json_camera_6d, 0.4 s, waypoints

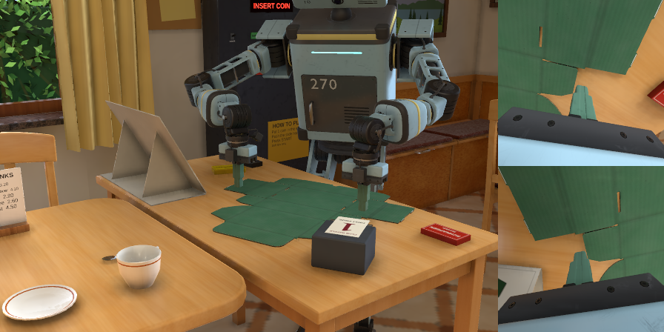R -32 52 1717, 2 97 26, 82 13 -55, 0. L 307 107 1498, 1 97 26, 83 14 -54, 0. Base. Camera 541, -1 -97 -26
{"right": {"position": [-0.032, 0.052, 1.717], "rotation": [0.565, -0.223, 0.794, 0.825, 0.132, -0.550], "gripper": 0.000}, "left": {"position": [0.307, 0.107, 1.498], "rotation": [0.559, -0.216, 0.800, 0.829, 0.139, -0.541], "gripper": 0.000}, "base": [0.000, 0.000, 0.000]}

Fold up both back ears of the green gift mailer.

{"right": {"position": [-0.044, 0.052, 1.717], "rotation": [0.565, -0.222, 0.795, 0.825, 0.133, -0.549], "gripper": 0.000}, "left": {"position": [0.310, 0.109, 1.488], "rotation": [0.559, -0.212, 0.801, 0.829, 0.137, -0.542], "gripper": 0.001}, "base": [0.000, 0.000, 0.000]}
